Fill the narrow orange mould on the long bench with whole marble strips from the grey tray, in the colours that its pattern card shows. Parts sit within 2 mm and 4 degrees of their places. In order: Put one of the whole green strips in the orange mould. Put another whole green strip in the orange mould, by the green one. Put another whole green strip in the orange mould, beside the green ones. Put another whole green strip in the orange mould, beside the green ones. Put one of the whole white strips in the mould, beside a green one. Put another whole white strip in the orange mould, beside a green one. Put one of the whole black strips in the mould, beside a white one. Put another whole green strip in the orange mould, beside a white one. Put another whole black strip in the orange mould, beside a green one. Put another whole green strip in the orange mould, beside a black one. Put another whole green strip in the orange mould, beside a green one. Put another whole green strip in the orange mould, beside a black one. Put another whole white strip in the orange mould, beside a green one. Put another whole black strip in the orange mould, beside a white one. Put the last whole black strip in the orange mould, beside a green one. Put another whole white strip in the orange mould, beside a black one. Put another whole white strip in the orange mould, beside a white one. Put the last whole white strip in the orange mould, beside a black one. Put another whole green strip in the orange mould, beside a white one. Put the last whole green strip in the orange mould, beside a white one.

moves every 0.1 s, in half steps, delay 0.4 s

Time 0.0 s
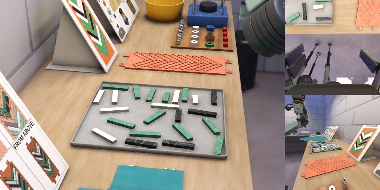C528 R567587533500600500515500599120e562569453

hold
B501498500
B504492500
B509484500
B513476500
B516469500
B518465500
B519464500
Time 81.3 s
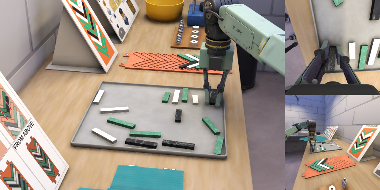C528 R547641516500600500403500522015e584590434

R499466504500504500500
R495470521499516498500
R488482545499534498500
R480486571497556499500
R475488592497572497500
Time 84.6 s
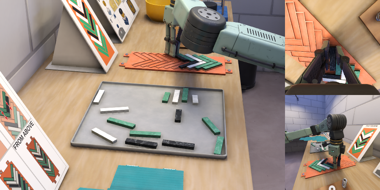C528 R525640600491599494579510560014e536592514

hold
hold
R500502500500500500510
R500502500500500500507
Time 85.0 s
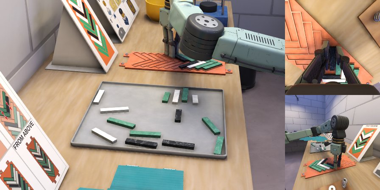C528 R525640600500600500580500560014e535596512

hold
hold
R500492500
R500480500
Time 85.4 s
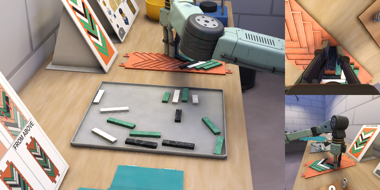C528 R525640600500600500580500560018e535596512

R502474487500490500500
R504478464500474500500
R509482435500452500500
R514484408500430500500
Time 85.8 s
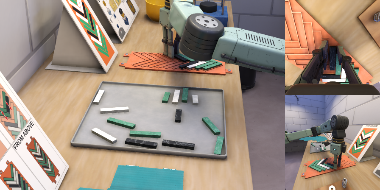C528 R525639600500600500580500560022e535596512

R516484388500416500500
R516484378499408498500
R516488378499408498500
R517490375499406498500
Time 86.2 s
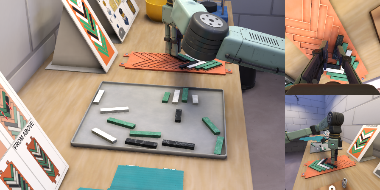C528 R526635590500600501561500579022e537593504

R517494375499406496500
R518496377499406496500e581472393
R517500375499404498500
R518500377497408499500
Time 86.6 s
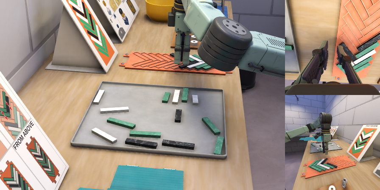C528 R530632563499600501496499600022e544588479

R518504373499406498500
R518508377499406498500
R517510375499406498500
R516512378497408499500e600520441
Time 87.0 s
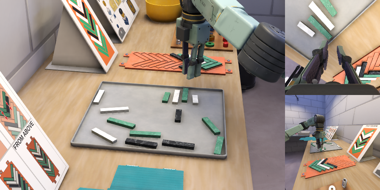C528 R534631536499600501431499573022e561583455

R514514391497418499500e587528452
R510516416499436498500
R507514447499460498500
R503512478498484501500
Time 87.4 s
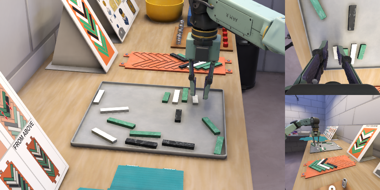C528 R538633509499600501401499510022e586581436

R501508496498496501500
hold
hold
R501510502500502500500
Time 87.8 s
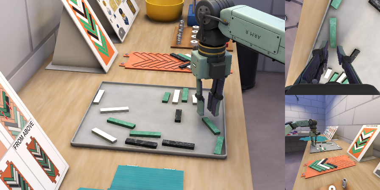C528 R540636493500600501405500469022e602585429

R501520502
R501520502
R501512502
R500506500
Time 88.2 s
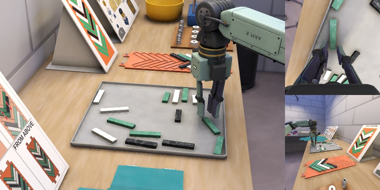C528 R540637493500600500405500468022e603585429

hold
hold
R498498501500500500479
hold
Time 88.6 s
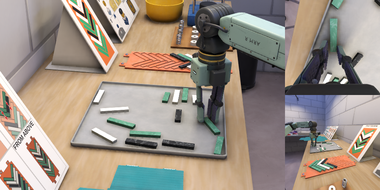C528 R540641493500600500405500469022e602587428

R500500500
hold
hold
hold
hold
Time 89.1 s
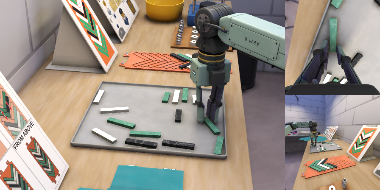C528 R540640493500600500405500469017e602587428

hold
R500484500
R499468504500498500500
R496468525499484498500
R491478552501466497500e454480520
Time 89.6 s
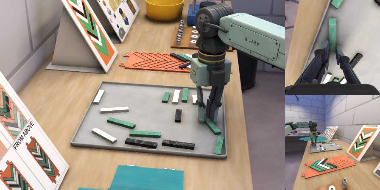C528 R540641493500600500405500469015e602587428

R484484582503446497500e428482532
R480486605504430499500e407494542
R478488618504422499500e393508551
R477492627506416498500e390510562
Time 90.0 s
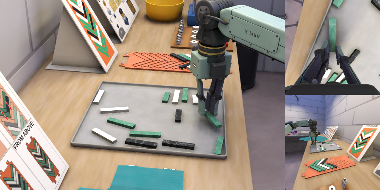C528 R540635496500600500407500464014e601584430

R477496627506416500500e399510568
R476498625507416502500e407512573
R475500628507414502500e412510582
R475504628507414502500e422502591
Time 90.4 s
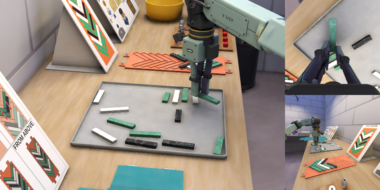C528 R535632517501600503435503424014e581582439

R475508628508414504500e428506597
R477510621506418506500e438504600
R482512598504434505500e452512585
R486514573504450505500e466514565
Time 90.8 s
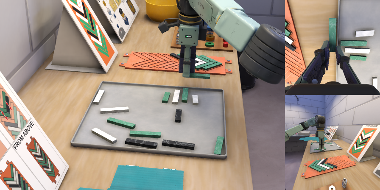C528 R530632545499600507493506400014e560584456

R489514536503474503500e484510531
R495510510
hold
R499502498
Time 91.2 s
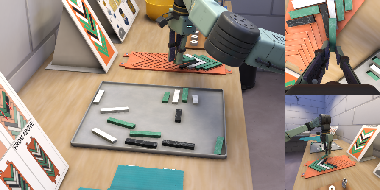C528 R526634571492599507549510414014e546585478

hold
hold
R499512498
R499524498500498500500
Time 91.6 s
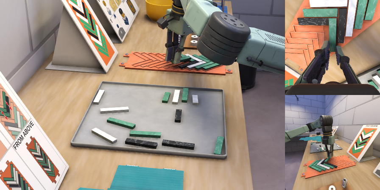C528 R524636575490599507559512420014e543586482

R500520500502498499500
R505508502503500497500
R504504501500500494500
R503504497495500491500
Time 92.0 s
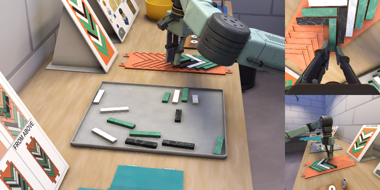C528 R524638575490599507559512420014e543586482

R500504500490500489500
R497506503485500488500
R497504503488500491500
hold
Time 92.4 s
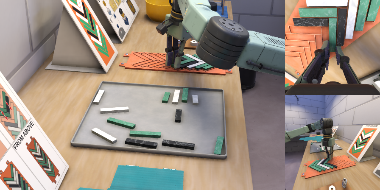C528 R525639575493599508560510421014e543588481

hold
R497502499501500502510
R497502499500500500507
R500502500
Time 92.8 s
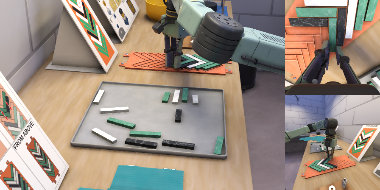C528 R524640575500600499560499420014e541588487

hold
R500498500
R500488500
R501476496
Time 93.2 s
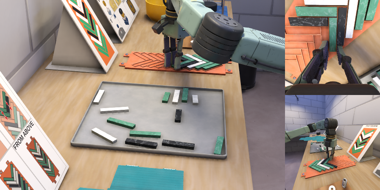C528 R524640575500600499560499420022e541588487

R501468474500490500500
R503468448500478500500
R505474418500466500500
R506480392500456500500e548490402
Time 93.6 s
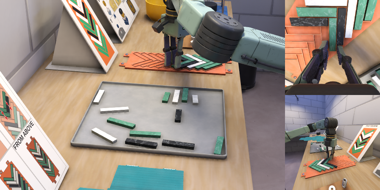C528 R524639575500600499560499420022e541587487

R509488376500450500500e562494393
R510496373499448498500e571498394
R510504367499446498500e580502397
R508512374499448498500e582506407
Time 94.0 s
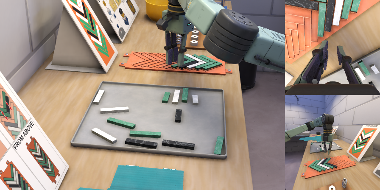C528 R525632561500600500575500434022e546583477

R508522395499456498500
R506526426499470498500
R503522461497484499500
R500512489
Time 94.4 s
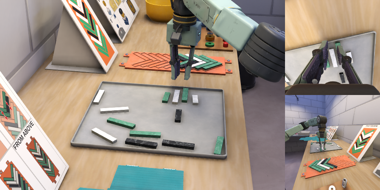C528 R527632533500600500595501468022e562583454

R500506500
hold
hold
hold
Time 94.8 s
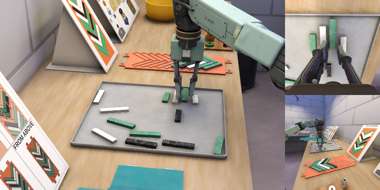C528 R528637520500600500599500487022e574585442

R486500507503500514500
R475502513505500526500
R482508509502500518500
R492514503
R500512494501500502500
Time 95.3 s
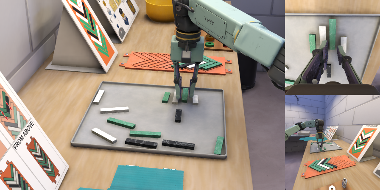C528 R528637520500600500599500486022e574585442

R503504484
R505504479
R503504480
R503504480
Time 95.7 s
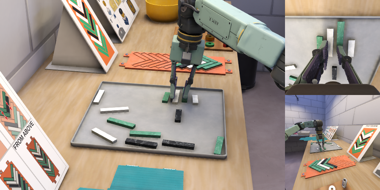C528 R525639522488599501598512486022e575585441

R503504478
R505504477
R503502480
R502496487
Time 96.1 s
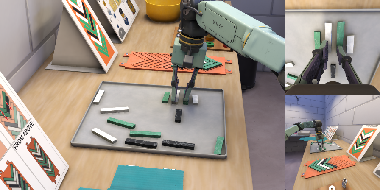C528 R525639518488599502598513486021e578586439

R502490495499500496500
R514490493497500486500e493500505
R524492489496500478500
R518496491498500482500
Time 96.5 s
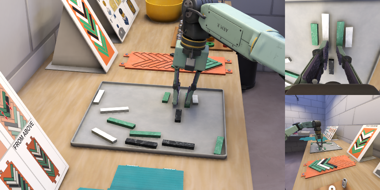C528 R526639514488599502598513487021e582587436

hold
hold
hold
R501510502
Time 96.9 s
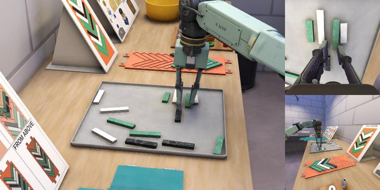C528 R529637512497600501599503486022e581587437

R501520502500498500500
R501518502
R500512500
R500506500
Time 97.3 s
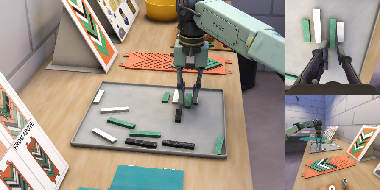C528 R530637511500600500599500486022e580587437

hold
hold
R500500500500500500479
hold
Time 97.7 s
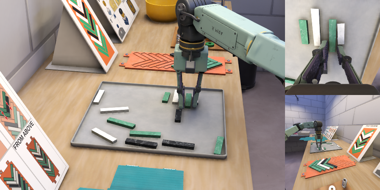C528 R530640512500600500599500487022e580588437

hold
hold
hold
hold
